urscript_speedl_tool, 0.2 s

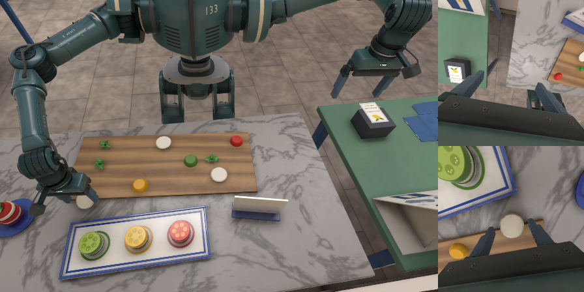R -395 681 281, 1 100 1, -100 1 -4, 70. L 391 436 497, 0 100 0, -100 0 -6, 110. Base. Camera 1585, 2 82 58, 100 -3 0

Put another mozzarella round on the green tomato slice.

speedl(in_tool([0.005, 0.002, 0.036, -0.04, -0.05, 0.00]), a=5) # right
rq_move(92) # right
speedl(in_tool([0.000, 0.000, 0.000, 0.00, 0.00, 0.00]), a=5) # left
rq_move(0) # left
set_base([0.000, 0.000, 0.00])
